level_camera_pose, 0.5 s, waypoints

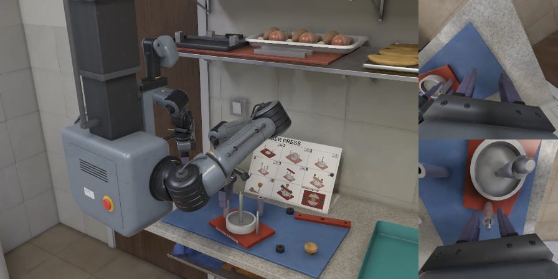R 39 855 1469, 0 100 0, -45 0 -89, 40. L -122 764 1593, 0 100 -1, -16 0 99, 50. Base. Camera 951, -1 38 93, 100 3 0
R510714617500600500455500411040 L470691648500600499484500599050 B500500500

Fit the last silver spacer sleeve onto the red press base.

R510706617
